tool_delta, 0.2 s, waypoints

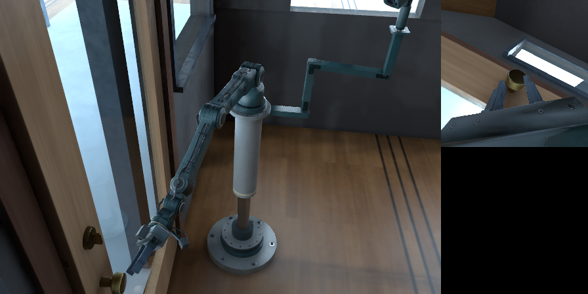R -228 929 653, -42 21 -88, 48 -77 -42, 38. Camera 1819, 0 62 79, 100 0 0

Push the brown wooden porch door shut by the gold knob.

R494500496501499460508
